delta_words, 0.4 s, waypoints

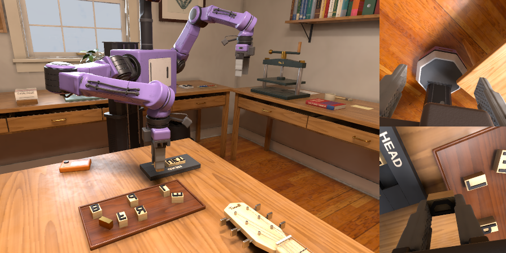R -92 355 718, -3 100 4, 36 5 -93, 33. L 239 124 1166, 0 100 0, -45 0 -89, 94. Base. Camera 444, 1 31 95, 100 -2 0

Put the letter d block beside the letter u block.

R right 1 down 19 away 100 tipaway 5 ccw 9 tipleft 2 close 33 L right 0 B500500501
